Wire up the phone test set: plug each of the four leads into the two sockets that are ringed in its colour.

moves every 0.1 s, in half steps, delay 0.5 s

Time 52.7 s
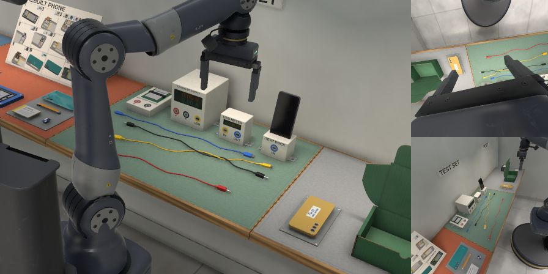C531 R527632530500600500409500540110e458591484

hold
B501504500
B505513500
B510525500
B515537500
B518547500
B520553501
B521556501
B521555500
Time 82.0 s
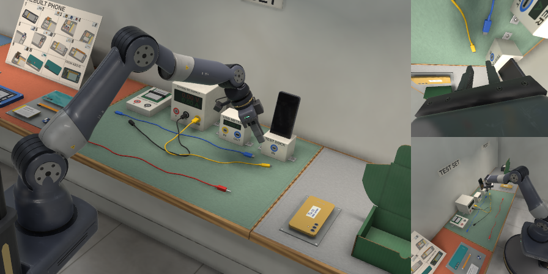C531 R565705600550587497506500600031e470620559

hold
hold
R499518499
R497536497
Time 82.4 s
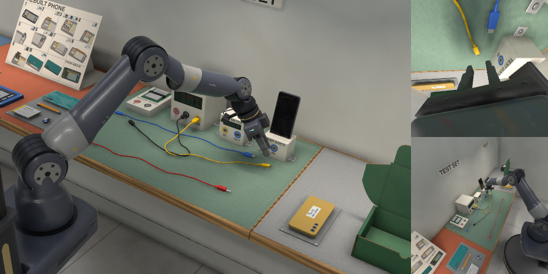C531 R569713598550586494513500599031e475625560

R497542497
R499536499
R497532500
R497524500
R500510500
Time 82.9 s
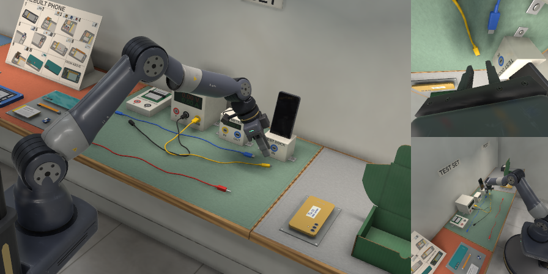C531 R569715598550587494513500599031e475626561

hold
hold
hold
R499498499500498500469
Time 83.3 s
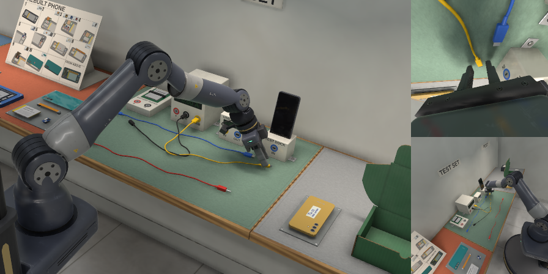C531 R568724598550587493513500599031e477629562

hold
hold
hold
hold
hold
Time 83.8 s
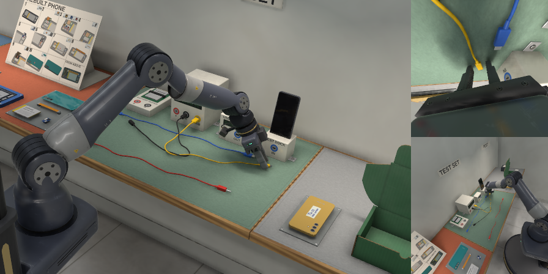C531 R569725598550587493513500599031e478630562

hold
hold
R497472497500498500500
R493448496500492500500
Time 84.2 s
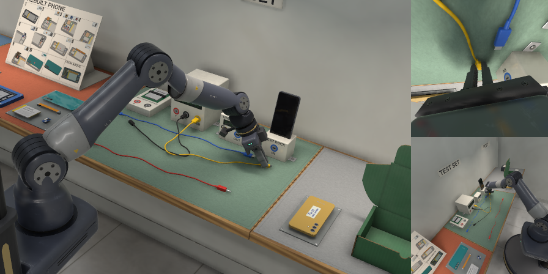C531 R569725598550587494512500599011e478630562

R484438500500480500500
R478444504500470500500
R472452510500466500500
R468464515500466500500
R467476516500466500500
R466484518500466500500
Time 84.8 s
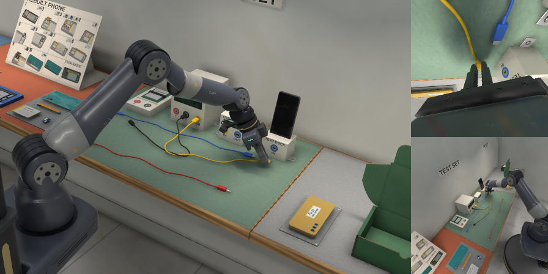C531 R568720598550587495509500600011e476627561

R464490519500466500500
R466494520500464500500
R467496522501464501500
R467498522501466501500
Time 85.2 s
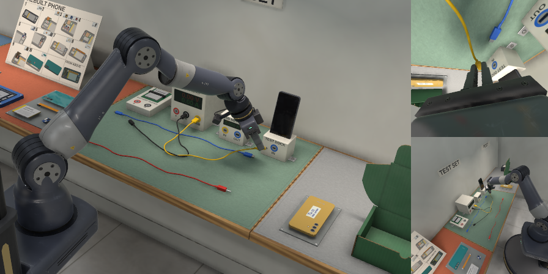C531 R562709600549586509481500598011e468616555

R469498523500466500500
R467498525500464500500
R469498526500464500500
R468500530500466500500
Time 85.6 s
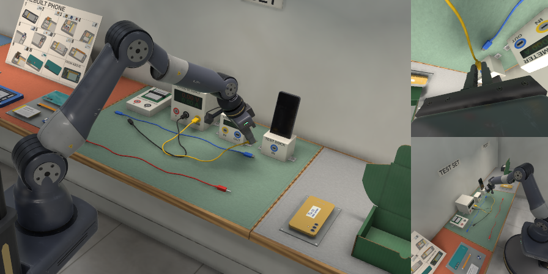C531 R555707604546586520459501591011e466613554

R465502536500466500500
R464504540500468500500
R470504537500476500500
R478502528500488500500
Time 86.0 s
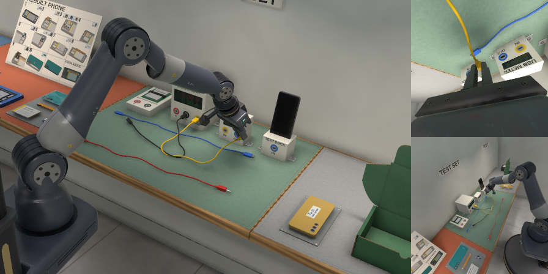C531 R548707610539587532436500577011e464612553

R488500516
R496498504
hold
hold
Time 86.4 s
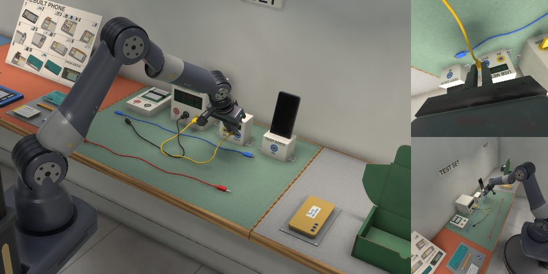C531 R541708618529587540419500558011e463612554

hold
hold
R489514509
R477528520501498499500
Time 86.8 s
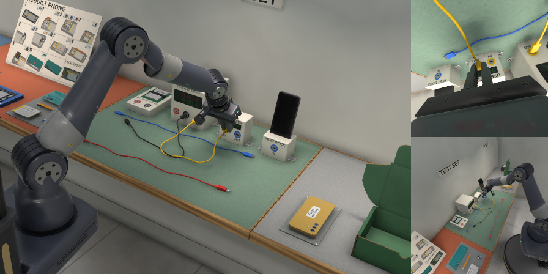C531 R538708622527587542416500554011e463612556

R474534523
R480530522
R491520522
R500510521
R505502515
R506498511
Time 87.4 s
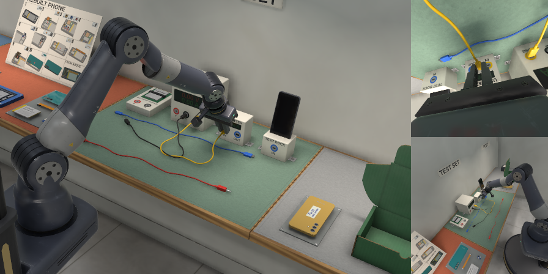C531 R534713625527586543415500553011e463614558

R506496511503500500500
R508496512
R509496516
R514496520
